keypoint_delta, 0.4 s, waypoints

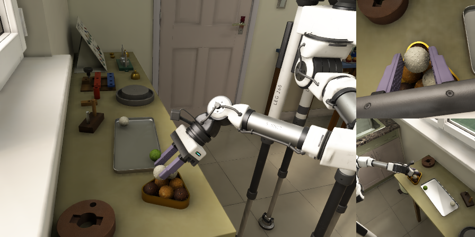R -16 460 561, -67 71 -23, -31 1 95, 40. Camera 1352, 3 48 88, 100 -6 0

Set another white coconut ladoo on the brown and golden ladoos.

R498520499505500485495501514
